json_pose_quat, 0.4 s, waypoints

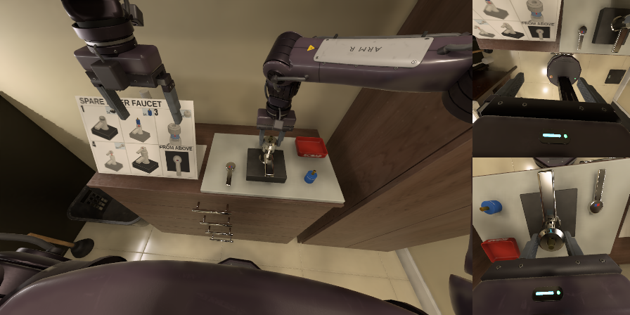R 538 -58 157, 0 0 -100, -4 100 0, 51. L 383 226 356, 0 0 -100, 0 -100 0, 110. Base. Camera 132 10 558, 62 8 -78, 13 -99 0
{"right": {"position": [0.538, -0.058, 0.157], "rotation": [0.000, -0.019, 1.000, 0.000], "gripper": 0.051}, "left": {"position": [0.383, 0.226, 0.356], "rotation": [0.000, 1.000, 0.000, -0.001], "gripper": 0.110}, "base": [0.000, 0.000, 0.000]}

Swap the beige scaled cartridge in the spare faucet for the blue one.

{"right": {"position": [0.537, -0.058, 0.157], "rotation": [0.000, -0.422, 0.907, -0.001], "gripper": 0.042}, "left": {"rotation": [0.000, 1.000, 0.000, 0.000]}}
